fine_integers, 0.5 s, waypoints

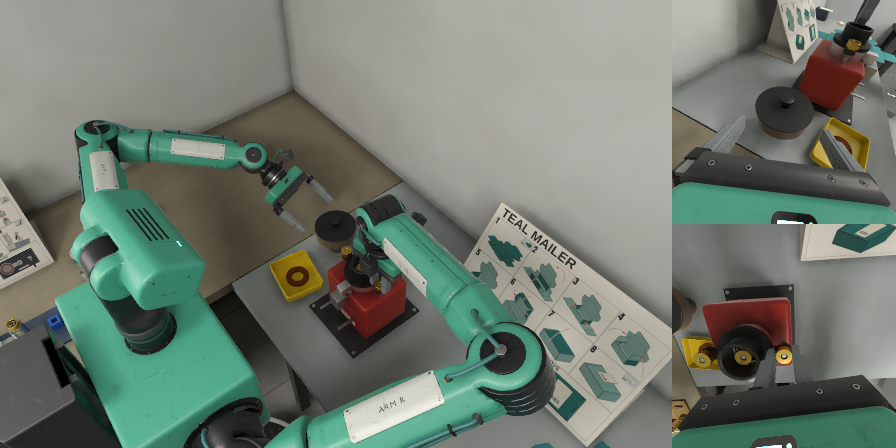R 489 -33 177, 0 0 -100, 13 -99 0, 23. L 529 276 99, 30 -81 -51, -94 -34 0, 110. Base. Camera 62 -536 1142, 35 55 -76, 80 -59 -5
48866,-3342,17713,31336,1968,-58,2265,52917,27613,9927,19035,-13303,10907,10984,0,0,0

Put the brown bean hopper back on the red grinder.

48863,-3238,17771,27639,-14737,12,44,55055,21866,6361,19038,-13284,10903,10984,21,10,-1
